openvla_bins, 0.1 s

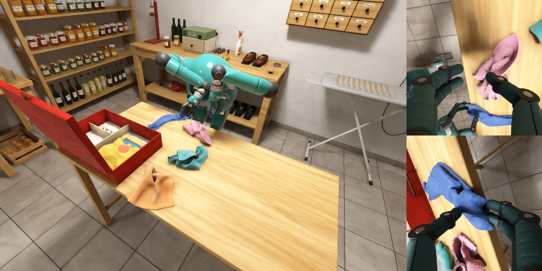R -127 -134 1265, -59 80 10, 53 29 79, 38, tips 0 -28 145, 12 27 146, -12 27 146. L 62 -124 1070, -5 77 64, -65 46 -61, 35, tips 0 27 145, 12 -25 147, -12 -26 147. Base. Camera 714, 5 -78 -63

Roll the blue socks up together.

128 127 127 130 130 128 77 128 128 128 128 128 128 128 128 128 128 128 128 128 128 128 70 128 128 128 128 128 128 128 128 128 128 128 128
